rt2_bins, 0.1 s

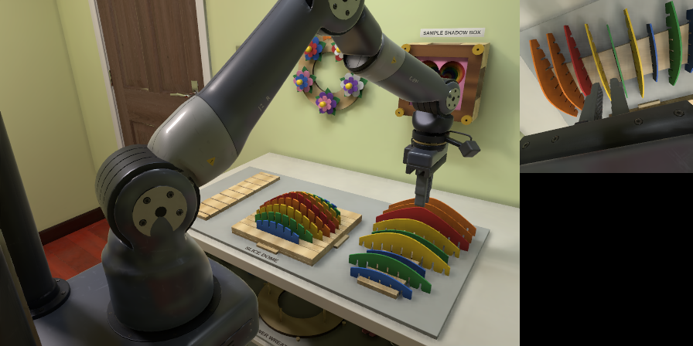R 602 -188 134, 0 0 -100, -100 0 0, 14. Base. Camera -180 -411 518, 69 61 -38, 64 -76 -5

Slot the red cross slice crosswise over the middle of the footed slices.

0 128 128 128 128 128 128 222 128 127 128
